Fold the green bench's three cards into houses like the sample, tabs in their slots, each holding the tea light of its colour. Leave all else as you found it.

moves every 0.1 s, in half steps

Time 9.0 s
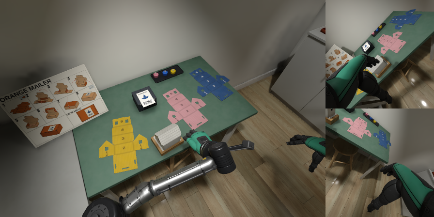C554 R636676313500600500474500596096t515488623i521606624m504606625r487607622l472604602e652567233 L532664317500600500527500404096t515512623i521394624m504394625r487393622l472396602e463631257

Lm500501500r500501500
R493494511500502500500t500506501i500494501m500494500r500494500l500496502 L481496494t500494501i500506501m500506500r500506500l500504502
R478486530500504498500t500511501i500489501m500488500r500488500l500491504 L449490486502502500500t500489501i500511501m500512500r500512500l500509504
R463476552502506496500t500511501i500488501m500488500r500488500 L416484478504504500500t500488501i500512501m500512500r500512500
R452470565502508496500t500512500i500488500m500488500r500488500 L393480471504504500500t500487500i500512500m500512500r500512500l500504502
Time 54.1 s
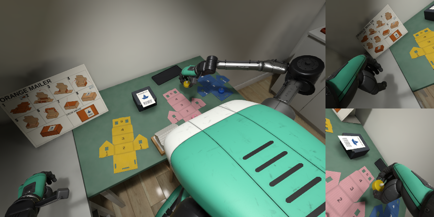C554 R530681418503599511421496561028t515525624i521568625m503568625r487562622l473564610e622611364 L400667285494599513547514413030t515475624i521431625m504431625r488430622l473428609e447622180

R440560416500466500500 L499544508506536501500
R415538419500472500500 L499542512504536499500
R400518425500476500500 L498540514504536499500
R394506432500480500500 L498540516504536500500
R391504434500482502500 L496538516504536500500
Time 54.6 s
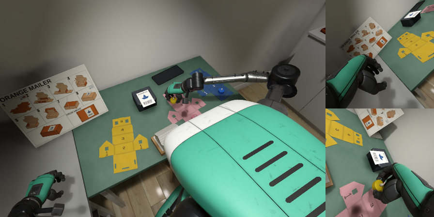C554 R509690399501599511408496540028t515525624i521568625m503568625r487562622l473564610e615630374 L400678288500598518518518403030t515475624i521431625m504431625r488430622l473428609e443630183

R391502434500482502500 L498536518502536500500
R391500434500480502500 L497532522502536500500
R392502432500480500500e389594518 L497530526504536500500
R390502432500480500500 L497530528504536500500
R392504430500482500500 L496526530504536500500
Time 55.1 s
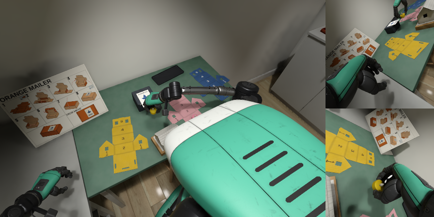C554 R481691382499599511403496524028t515525624i521568625m503568625r487562622l473564610e589658381 L399687294506598520487520403030t515475624i521431625m504431625r488430622l473428609e438645193

R396506425500482502500 L496526532504536500500
R408512414500484502500 L496522536504534500500
R421518404500486500500 L497520538504534500500
R439524394500490500500 L497518540502534500500
R453528389500492502500 L497520540502536500500
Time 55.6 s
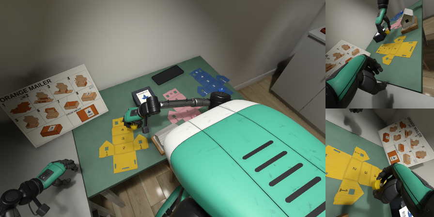C554 R459695359498599511401497511028t515525624i521568625m503568625r487562622l473564610e563669377 L399693303512597520458523412030t515475624i521431625m504431625r488430622l472428609e433656211

R465528393500494502500e443528469 L497520542504536500500
R470528400500496502500e447524469 L497518542504536500500
R473524410500496500500 L495518542502534500500
R476522420500496500500 L495518540502534500500
R478518433500496500500 L497516538504532500500
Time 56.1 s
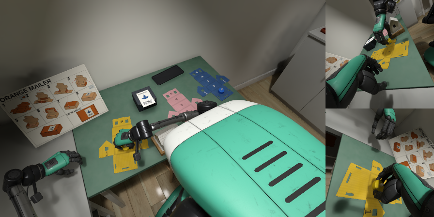C554 R451702335497599511400496506028t515525624i521568625m503568625r487562622l473564610e549675368 L398698314519597518433526430030t515475624i521431625m504431625r488430622l473428609e430658235

R485514444 L498514532502526500500
R492508467 L500506520502516502500
R498502488 L499502506500506502500
hold
hold
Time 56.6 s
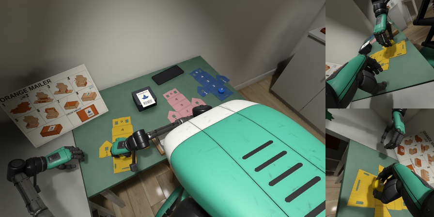C554 R449704327497599511400496505028t515525624i521568625m503568625r487562622l473564610e545677365 L398700318520597516425526440030t515475624i521431625m504431625r488430622l473428609e430655246

R501518494
R499536490
R501542490
R501536494
R500532498
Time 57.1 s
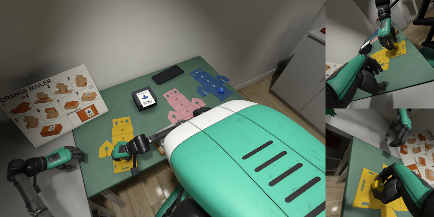C554 R449711326497599511400496505028t515525624i521568625m503568625r487562622l473564610e546680363 L397700318520597516425526440030t515475624i521431625m504431625r488430622l473428609e430655246

R500524500
R500512500t499513497i500491497m501495499
hold
hold
R500502500
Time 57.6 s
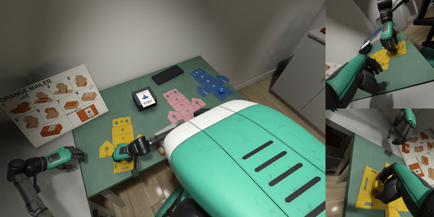C554 R448715326497599511400496505028t513525624i521567625m504569626r487562622l473564610e547681362 L398700318520597516425526440030t515475624i521431625m504431625r488430622l473428609e430655246

R500504500
Rt502513497i499492498
hold
hold
Rt501507499i500496499m500497499 L506502503
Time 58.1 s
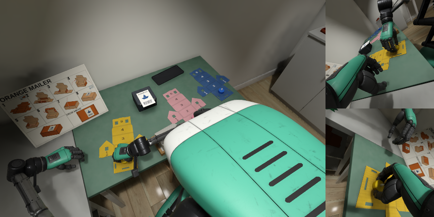C554 R448715326497599511400496505028t514525624i521567625m504569626r487562622l473564610e547681362 L398700318520597516425526440030t515475624i521431625m504431625r488430622l473428609e430655246

Rt499500500i501500500m500501500 L514504504
Rt500499500i500501500r500501500l500501500 L518506504
R502494500t500499500i500502500m500502500r500502500l500502500 L518506504500498500500
R501472506500498502500t500498500i500502500m500502500r500503500l500503500 L516508504
R502448520498496504500t500497500i500503500m500503500r500504500l500504500 L518508504
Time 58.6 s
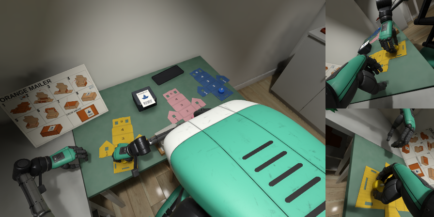C554 R449713326496599511400496505032t513523624i521569625m504571626r487564622l472566610e547680363 L401702319520597516425526439030t515475624i521431625m504431625r488430622l472428609e431658243

R503444555495490507500t501492500i500508500m500508500r500512500l500511500e525470539 L518508504
R508458586495486511500t501494500r500513500l500513500e552464553 L518510504
R509478610492482513500i500506500l500511500e570466553 L517508506500498500500
R508494616492480515500r500505499e571470543 L517508506
R506502612492482515500t501499500m500500499 L516506504
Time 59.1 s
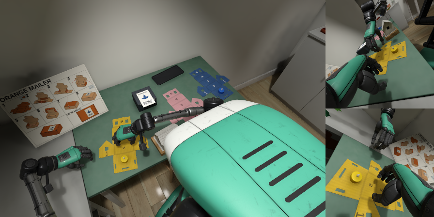C554 R450705347486599504401487493047t514516624i521578625m504579626r487578622l472581610e560673374 L406704320520597516426526438030t515475624i521431625m504431625r488430622l473428609e432661240

R508502602492484513500r500501500 L514506504
R507502590493486511500 L514506502
R506504581495486511500 L514506502
R504504569495488509500 L512504503500498500500e499500490
R503502557497490508500 L510506503
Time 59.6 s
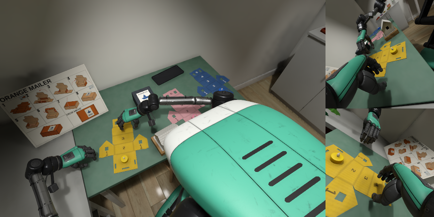C554 R451706369476597496405476481048t515515624i521578625m504578625r487579622l472581610e569667378 L409706321520597517426526438030t515475624i521431625m504431625r488430622l472428609e432662238

R502500532 L506502501
R502500512500498502500 L504500500
hold
hold
L500500500
hold
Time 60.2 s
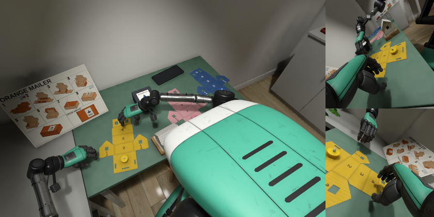C554 R451706373474596495406474479048t515515624i521578625m504578625r487579622l472581610e569667379 L410706322520597517426526438030t515475624i521431625m504431625r488430622l473428609e432662238

R500508498t500505500i500495500m500496500r500495500l500497500
R498520498l500491500
R498530498m500496500r500495500
R498530498498500500500t500504500i500496500m500496500r500494500l500497499
R498528498i500496500m500496500r500496500l500498499
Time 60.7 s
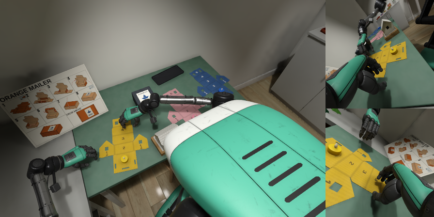C554 R451712373474596494406474479036t515521624i521572625m504573625r487571622l472573609e569669377 L410706322520597517426526438030t515475624i521431625m504431625r488430622l473428609e432662238

R498524498t500503500m500496500l500499500
R498520500i499500500m500500501
R500516500t500508499i500497500m500499500
R500510500t499500500i500501500
R500510498t500506499i500497499m500497499
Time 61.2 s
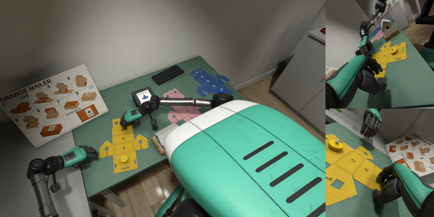C554 R450715373474596494406474479028t515527624i521569625m504570625r487570622l472572609e568670376 L410706321520597517426526438030t515475624i521431625m504431625r488430622l473428609e432662238

Rt501510498i500494499m500496499
Rt501509498
Rt500494502i500502501m500501501
R500500500500502500500t499488503i500505501
Rt499485503
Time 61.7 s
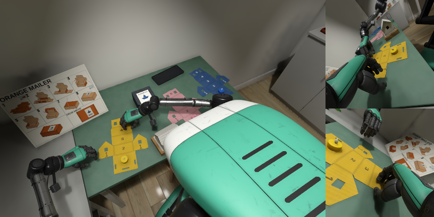C554 R450715372474596494406474480022t516531623i521568625m504569625r487570622l472572609e568670376 L410706321520597517426526438030t515475624i521431625m504431625r488430622l473428609e432662238

R496502500500500498500t499486502
R484504496500498498500t499486502 L500500500
R472504495500494500500t498487502
R468508496500486500500
R464512498500482500500
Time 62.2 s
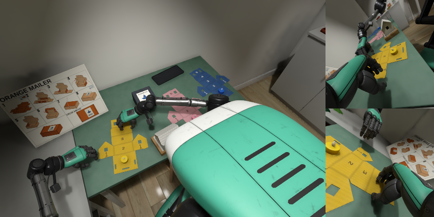C554 R445714372475597493407474474039t516515625i521569625m504569625r487570622l472572609e563670376 L410706321520597517426526438030t515475624i521431625m504431625r488430622l473428609e432662238

R462514497500480500500t497501500
R462516495500480500500t497504500
R463516493500478502500t497507499
R463516491500478502500t497509499
R463514489500480502500t497509499
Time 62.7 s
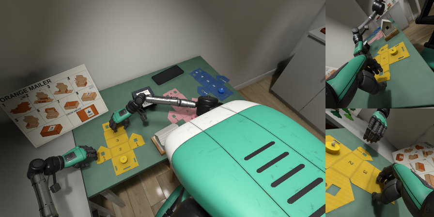C554 R436714370478597488413475458034t515520625i521569625m504569625r487570622l472572609e549669373 L410706321520597517426526438030t515475624i521431625m504431625r488430622l473428609e432662238

R463514489500480502500t497508499
R465512488500480504500t498506499
R466510486500480502500
R466508484500480502500t499502500
R468508484500480502500t500500501
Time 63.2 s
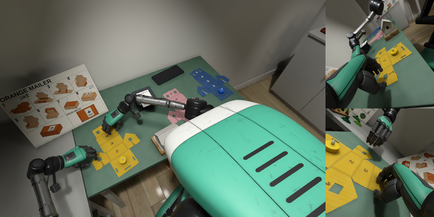C554 R428715367480597485421474444026t514528623i521569625m504569625r487570622l472572609e535667367 L410706321520597517426526438030t515475624i521431625m504431625r488430622l473428609e432662238

R473508487500482502500t500499501
R489502495500488500500t500498501
R511494511t500497501
R536478521t500496501
R559460515t501496501e571508545
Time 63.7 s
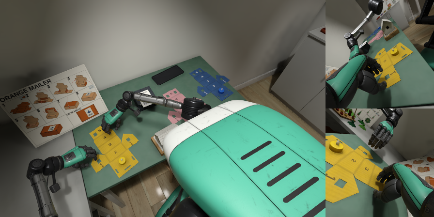C554 R429712368481597483425475439029t514525625i521569625m504569625r487570622l472572609e532665366 L410706321520597517426526438030t515475624i521431625m504431625r488430622l473428609e432662238

R575460497498500500500t501498500e589512547
R585472480496500498500e598516540
R586490470495500495500e593518530
R578492471
R568494474494498497500
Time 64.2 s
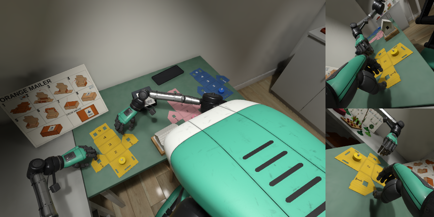C554 R450707363482597482425474439030t515524625i521569625m504569625r487570622l472572609e555668376 L410706321520597517426526438030t515475624i521431625m504431625r488430622l473428609e432662238

R557494479
R540496485496500498500
R519498492
hold
hold
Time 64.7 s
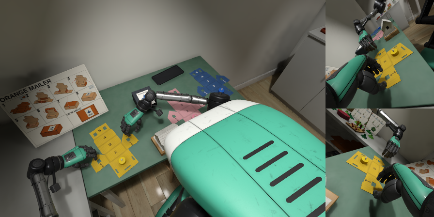C554 R457707360483596479424474440030t515524625i521569625m504569625r487570622l472572609e564669377 L410706321520597517426526438030t515475624i521431625m504431625r488430622l473428609e432662238

R496516498500496500500 L500516498500498500500
R493532495500494500500 L503532494500496500500
R491538495500494500500 L503540494500496500500
R493532495 L500534498502496500500
R496526498500498500500 L502526500
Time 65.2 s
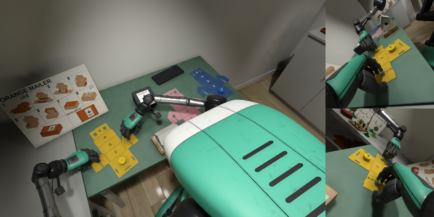C554 R455714359484596479427474437030t515524625i521569625m504569625r487570622l472572609e561671375 L410714321520596518428526436030t515475624i521431625m504431625r488430622l473428609e433665237

R498520498 L504520500
R500510500 L502510502
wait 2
L500506500
R498508498 Lt499501500
R495506493 L505504505
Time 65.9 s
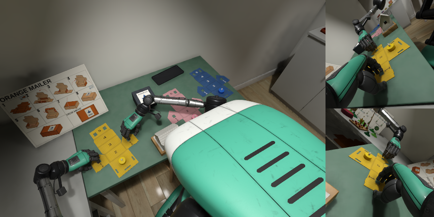C554 R455715359484596479427474437029t515525624i521569625m504569625r487570622l472572609e560671374 L410715321519597518428526436029t515475624i521431625m504431625r488430622l473428609e434666237

R489504489 L511502509
R486504486 L512502514
R485502488 L513502512
L509502507
Rt500503500
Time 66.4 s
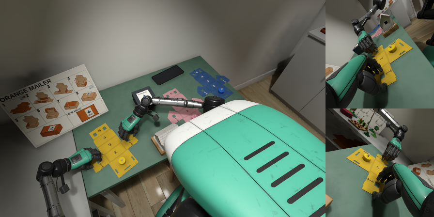C554 R453714357484597479427475437034t515520625i521569625m504569625r487570622l472572609e558672374 L413715323519597518428526435034t515480625i521431625m504431625r488430622l473428609e434666237

Rt500505499 Lt500496500
Rt500506499 Lt500495500
R498504498 Lt500494499
R498500498t500507499 L502500502t500493499
R498494498t500508499 L502494502
R498484498 L502484502t501492499
R498472498t500509499 L504472502
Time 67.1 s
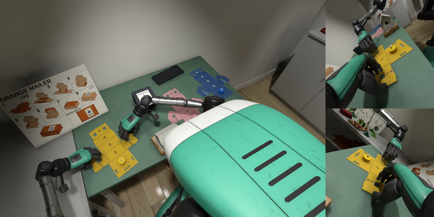C554 R452713357485597479427475437033t515521625i521569625m504569625r487570622l472572609e558671374 L412713323519597518428526435034t515479625i521431625m504431625r488430622l473428609e434666237

R497462494t500509499 L507462505t501491499
R491456491t500510499e495482511 L511458507t501490498
R486456486 L517458512
R482458484 L520460517t501490498
R478464479t501509498 L522464519
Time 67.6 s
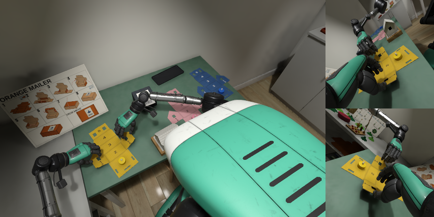C554 R450703355484597479427475437030t514524625i521569625m504569625r487570622l472572609e556668376 L415703325519597518428526435031t515476624i521431625m504431625r488430622l473428609e433664236

R478470479 L522472519t501491498
R482480482 L518482516e496492503
R488488486 L513488512t501494499
R499488496t501504499 L504488502t501496500
R511488505t502502500 L495488491t500499501
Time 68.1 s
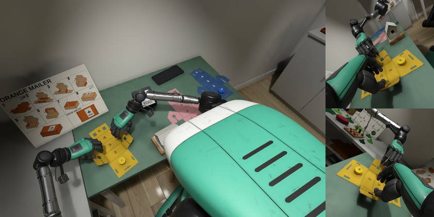C554 R447698353484597479427474437023t515531623i521569625m504569625r487570622l472572609e553666376 L418698328519596518428526436023t516469623i521431625m504431625r488430622l472428609e432662236

R534502514t501497500 L482502466t500503501
R556524519t500494501 L476522447t500506501
R556548523t499494501 L472546448t500506501
R537558523 L474560465
R516564514 L484564486
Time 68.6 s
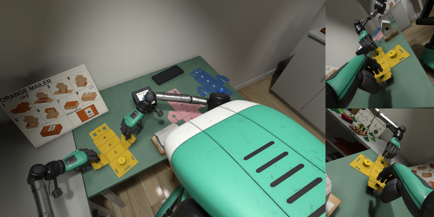C554 R458707357484596479427474437029t515525624i521569625m504569625r487570622l472572609e564669377 L412707317520596518428527436030t515475625i521431625m504431625r488430622l473428609e433664231

R501558504t500499500 L498558500
R482534484 L518534518
R469512470 L533512528
R475498475 L527498524
R489498489
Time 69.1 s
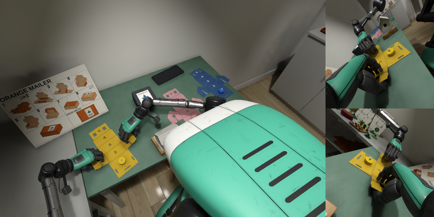C554 R454713354484596479427474437030t515524624i521569625m504569625r487570622l472572609e560672374 L416713321520596518428526436030t515475625i521431625m504431625r488430622l473428609e434667234

Re500492504
hold
hold
hold
R495488495t500502500i500498500m500497500r500497500l500497500 L507488505496500500500t500496500i500503500m500503500r500503500l500503500
R487476488500500498500t500504500i500496500m500495500r500494500l500495500 L513474510494500497500t500494500i500505500m500505500r500505500l500505500
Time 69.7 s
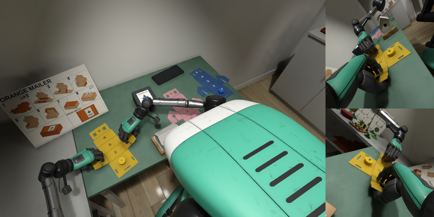C554 R453712353484596479427474437029t515525624i521569625m504569626r487570622l472571609e559671375 L416713322520597517428526435029t515475625i521431625m504431625r488431622l472429609e434667234

R482466484i500496500m500495500l500495500 L516466514492500497500t500494500i500505500m500505500r500505500l500505500
R480466481500500496500t500499500i500496500m500494500r500494500l500494500 L518468516491500495500t500494500i500505500m500505500r500505500l500505500
R478470481497498494500i500496500m500495500r500494500l500494500 L520470519489500495500t500495500i500505500m500505500r500505500l500505500
R478476481495498491500i500496500m500494500r500494500l500494500 L522474519489500495500t500495500i500505500m500505500r500505500l500505500
R478482479493500491500i500496500m500494500r500494500l500494500 L522482519491500495500t500494500i500506500m500505500r500505500l500505500e494488519
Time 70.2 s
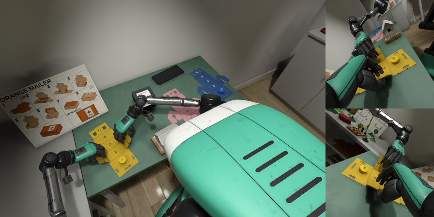C554 R448705349489597477426476437021t515525624i521562625m504560626r487560622l472562610e553668375 L421705326524597509429523433013t515467625i521439626m504440625r488439622l472437609e433664238

R478486479493500491500i500495500m500494500r500494500l500494500 L522488519491500493500t500499500i500506500m500505500r500505500l500505500
R482492482493500491500i500495500m500494499r500494500l500494500 L520492517493500493500i500506500m500505500r500505500l500506500
R484494484495500493500i500495500m500494499r500494500l501495500 L516494514493500495500i500506500m500505500r500505500l500506500
R489498491i500495500m500496500 L509498509496500498500i500505500m500506500r500505500l500505500
R497498496500502500500i500495500 L503498504500500500500t500493498i500502499m500500499r500505500l500505500
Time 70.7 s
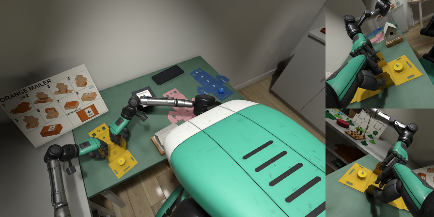C554 R444703345495596473425478438014t515524624i521555625m504551625r487551622l473554610e546667373 L426703329528596503430522432004t515466625i521448626m504447626r488447622l472446609e433663242

R504496499509508507500t500503500i500497500m500501500r500499499l500498500 L501496504509506507500t501487496i500504497m500500498
R508494499516514514500t501508499i500499499m500500499r500497500l500497500 L499492506519514512500t501481494i499507496m500501498
R508492497522516517500t501514498i499497498m500498499 L499490508522518517500t501483494r501504498
R508492497522518517500t502518495i499494497m500496498r500498500 L499492508522518517500i499509496m500503499r501505498l501501499
R507492495524518517500l500498499 L497494508524516517500l501502499
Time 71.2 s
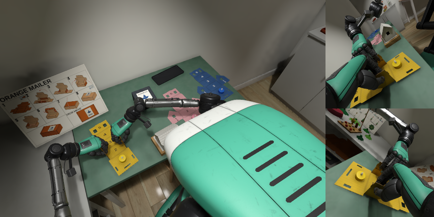C554 R445702345483598487421478443002t516532623i520549624m504549624r487549622l472552610e554667375 L425702332519597513421523443000t516460624i520448625m504448624r488449622l472449609e433663242

R507496495524518515500t501515495i500494498m500495498r501496498 L497496508524516515500
R503498492524518515500t501513496m500496499r501496498l501497499 L497498508524518515500r501505497l501501500
R503498492522518515500 L495500507525518513500r501506497
R501502492525518513500 L495500505525518513500
R501502490525518513500t501514496 L494502503527518511500
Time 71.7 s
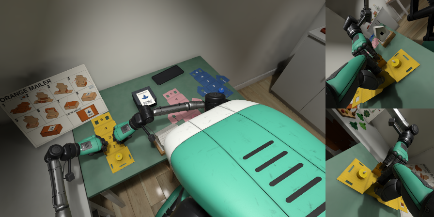C554 R445701344470595511415479451000t516534623i521547623m504547624r487548622l472551610e559669376 L423701334510594532410522461000t516460624i521448625m504448624r488449622l472449609e434665240

R500504486527518513500 L494504501527516511500
R502508484527518513500 L495508495527514511500
R505514476529512512500e498526480 L502512484529510512500
R510520471531506512500e501528478 L507520473531504512500
R510526465533502512500r501498499e503532474 L512526465533500510500
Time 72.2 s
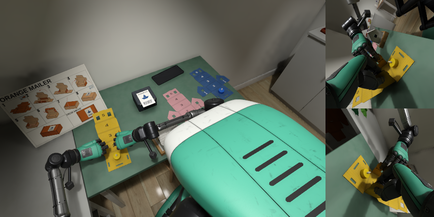C554 R446703340463585537412481456000t516534623i521547623m504547624r487548622l472551610e560675372 L423703332505585553405520477000t516461624i521448625m504448624r488449622l472449609e436669233

R512532465533502512500e506536470 L513532463533500510500e522522424
R512540467531502512500 L512542467531500510500
R511546473529502510500r500498499 L509548473527500509500i500507497l502502499
R506544483523502507500t505513495m501496498 L506548481521498507500
R503532488517500506500t505513496i499495498 L503536488516498504500
